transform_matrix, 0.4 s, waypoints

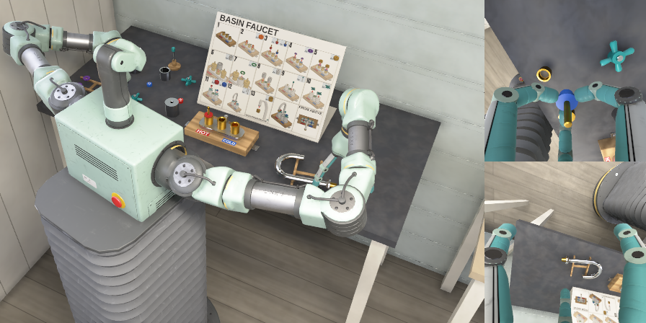R 376 -454 1108, 0 0 -100, 0 100 0, 142, tips 0 -82 147, 71 41 147, -71 41 147. L 368 413 914, 0 1 -100, 93 37 0, 24, tips 0 22 132, 16 -9 132, -17 -9 132. Base. Camera -656 -847 2205, 58 41 -71, 60 -80 3
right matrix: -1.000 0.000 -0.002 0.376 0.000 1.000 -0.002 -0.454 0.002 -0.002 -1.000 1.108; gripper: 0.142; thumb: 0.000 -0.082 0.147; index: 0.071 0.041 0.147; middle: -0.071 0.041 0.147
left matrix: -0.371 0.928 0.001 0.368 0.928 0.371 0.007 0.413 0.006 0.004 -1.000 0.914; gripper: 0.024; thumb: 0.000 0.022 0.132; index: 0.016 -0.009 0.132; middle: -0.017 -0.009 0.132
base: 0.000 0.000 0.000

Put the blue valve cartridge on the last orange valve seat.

right matrix: -1.000 0.000 -0.001 0.376 0.000 1.000 -0.001 -0.454 0.001 -0.001 -1.000 1.107
left matrix: -0.377 0.926 0.001 0.429 0.926 0.377 -0.002 0.262 -0.002 0.000 -1.000 0.944; gripper: 0.009; thumb: 0.000 0.018 0.130; index: 0.010 -0.006 0.128; middle: -0.010 -0.006 0.128
